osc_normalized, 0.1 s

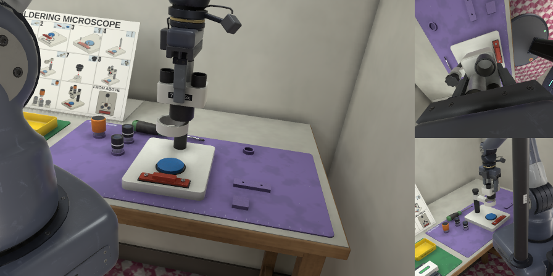R 447 31 978, 0 0 -100, -90 -43 0, 58. Base. Camera -58 -331 1177, 78 46 -43, 54 -84 9

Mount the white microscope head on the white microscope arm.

[-0.011, 0.030, -0.002, 0.000, 0.000, 0.000, 0.15, 0.000, 0.000, 0.000]
